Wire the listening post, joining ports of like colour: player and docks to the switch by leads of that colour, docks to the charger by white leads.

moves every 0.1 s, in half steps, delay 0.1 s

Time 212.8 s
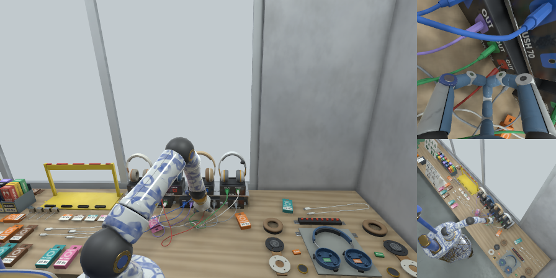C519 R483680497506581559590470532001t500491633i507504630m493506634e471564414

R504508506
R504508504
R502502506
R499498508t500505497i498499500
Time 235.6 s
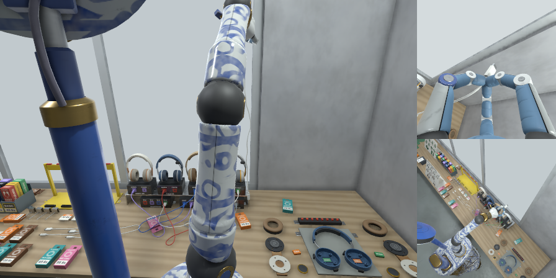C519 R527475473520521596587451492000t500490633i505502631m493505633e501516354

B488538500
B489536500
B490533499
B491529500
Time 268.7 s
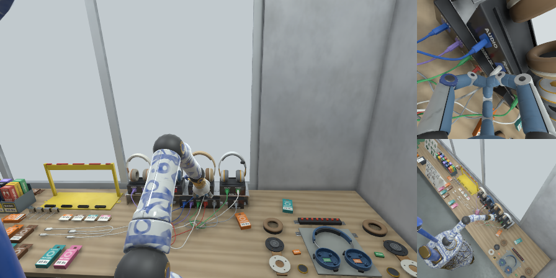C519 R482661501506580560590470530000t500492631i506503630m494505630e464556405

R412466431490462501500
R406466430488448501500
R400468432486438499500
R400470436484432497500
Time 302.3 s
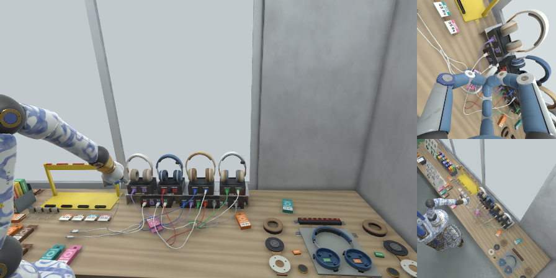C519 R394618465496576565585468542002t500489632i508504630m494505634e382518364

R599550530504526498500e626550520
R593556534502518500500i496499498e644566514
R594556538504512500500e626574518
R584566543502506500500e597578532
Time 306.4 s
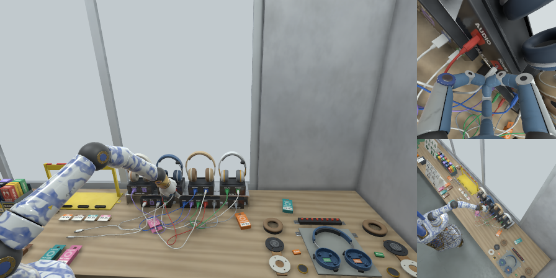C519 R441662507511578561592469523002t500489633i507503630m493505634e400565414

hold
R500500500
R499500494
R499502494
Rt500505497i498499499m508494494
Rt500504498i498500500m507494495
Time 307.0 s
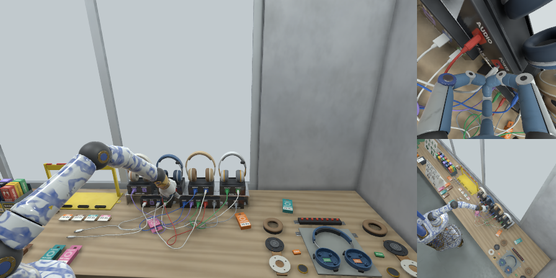C519 R441662506512578562592468523001t500490633i507503630m494505634e400564413

hold
R500500500t500504497
Rm508494494
hold
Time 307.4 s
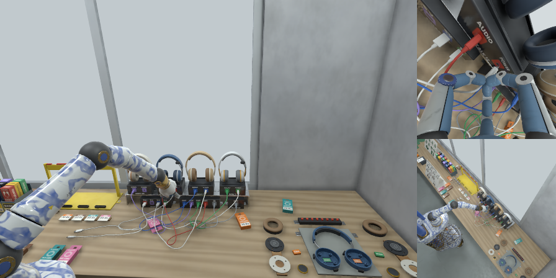C519 R441662506512578562592468523001t500489633i507503631m494505635e400565413

R496502500
R494504501
R496504502
R500504502
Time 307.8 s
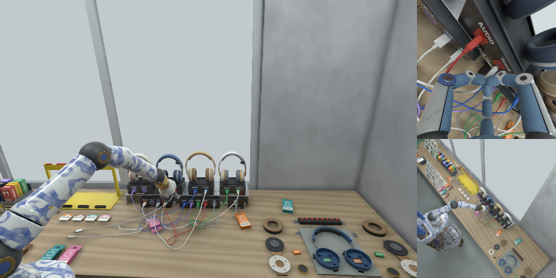C519 R440663506512578562592468523001t500489633i508503631m494505635e400565413

R502502504
hold
R501500506
R501500508
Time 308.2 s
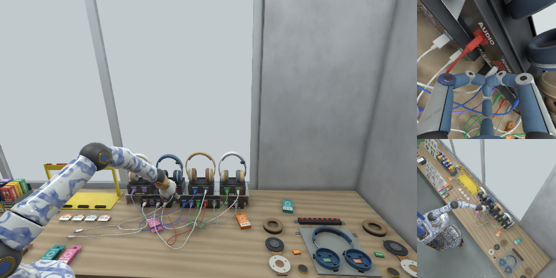C519 R441664507512578562592468523001t500489633i507503631m494505635e400566414

hold
R500498504t500506496i497499498m509494493
Ri496499498
Rm510493492
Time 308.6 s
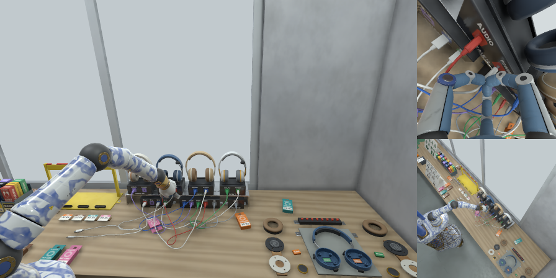C519 R441664507512578561592468523001t500489633i507503630m494505635e400566414

Rt500508495i494498496m512492490
R500496504t500513491i488494491m518489483
R501492508t500518486i483491484m523486475
R501492510i483492484
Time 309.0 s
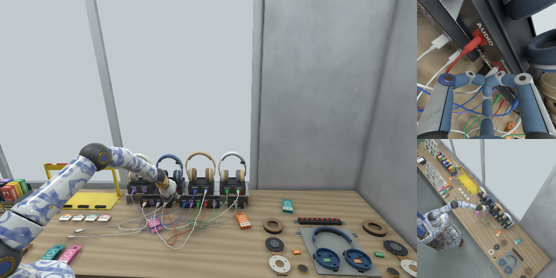C519 R441663507512578561592468523000t500490633i506502630m494505635e400566414

R499496514m523484475
R499498516
R500498518
R499500516
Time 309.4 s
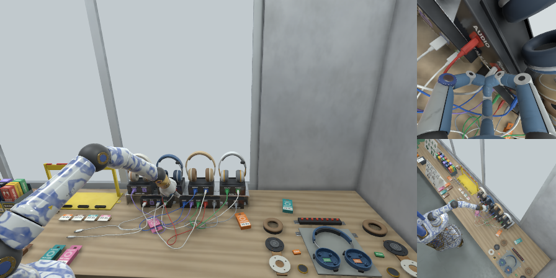C519 R441663509512578561592469523000t500490633i506501630m494505635e398567415

R497500516
hold
R499500514
R501498510
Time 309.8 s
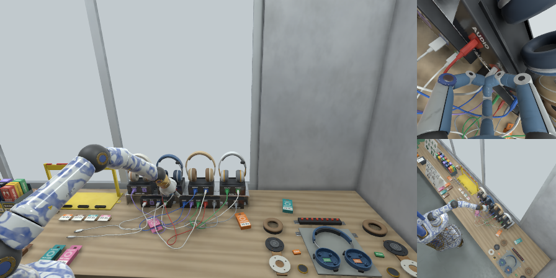C519 R441663509512578561592469523000t500490633i506501630m494505635e398568416

R501498506
R500498500
R500498496
hold
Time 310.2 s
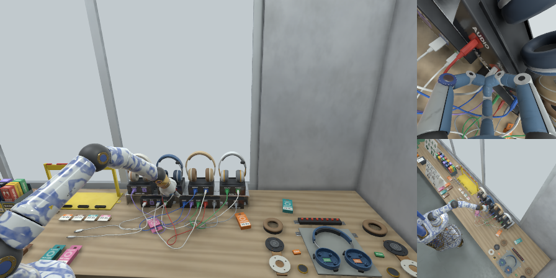C519 R441663509512578562592469522000t500490633i506502630m494506635e399567415

Ri483492484
Rt500517486m524484474
hold
R500496496m523484475
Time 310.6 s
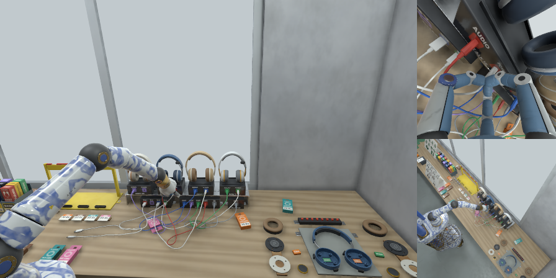C519 R441663509512578561592469522000t500491633i506502630m495506635e399567415

R497490486t500511490i489495490m516488482
R494482470t500500496i500502498m501496492
R480468450498496500500t500492500i508507502m490502497
R462454435496490500500t500489502i509508503m487504500
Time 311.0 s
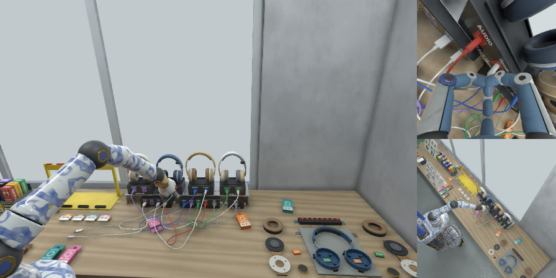C519 R440661505512578562592468523000t500491631i508501629m496505631e400563413

R436454431492472503500t500492502m490505502
R416456433486454503500e477432460
R405464440480440502500
R400474452478436498500
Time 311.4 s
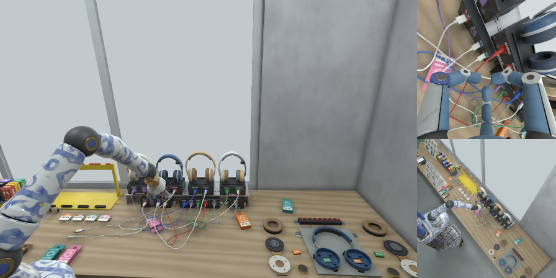C519 R425651491498582558584470545020t500481633i515509633m484509633e400548403

R403484464478434496500
R405492472480434496500
R404498480484430495500
R398504482490426497500
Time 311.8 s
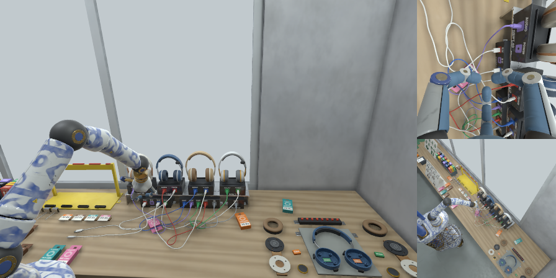C519 R402649483476589538547477585021t500481633i516509633m484510633e390543402

R392508485494422499500
R388512485498420502500
R385520488498418504500
R385526490498420504500
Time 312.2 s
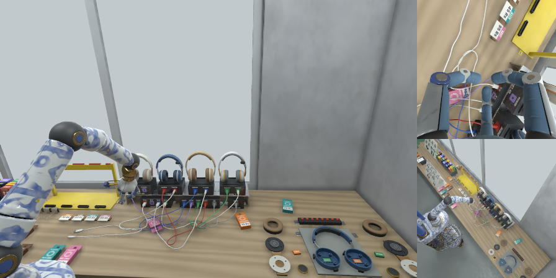C519 R382651480462590521501478597021t500481633i516509633m484510633e388545405

R381534490498422504500
R379542488500426502500
R380552484500432502500
R386558481498444502500e447552539
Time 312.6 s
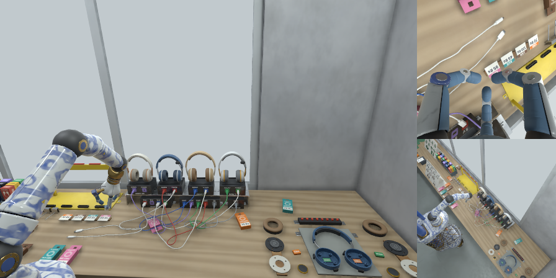C519 R357658477456590497449478583021t500481633i516509633m484510633e383553413

R406560482498466502500e453546532
R424560482500484502500
R449552486
R467542491
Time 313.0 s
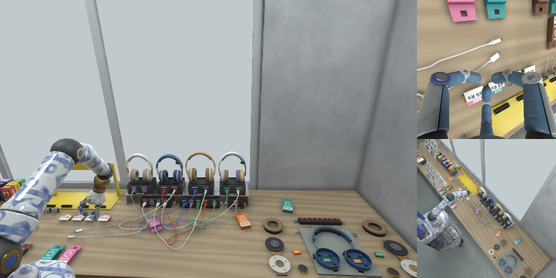C519 R337672473457589487432478570021t500481633i516509633m484510633e372564420

R484524495500500500500
hold
hold
hold
hold
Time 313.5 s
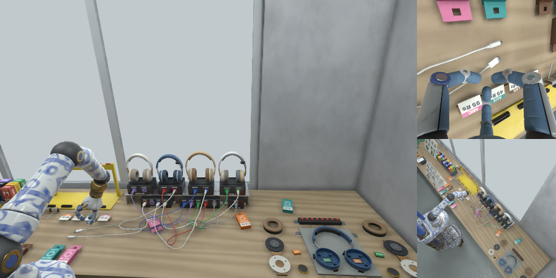C519 R335675472457589487432478570021t500481633i516509633m484510633e371566421

hold
R484518497500502500500
R467538493502504500500
R459552491502504500500
R463554491500504500500
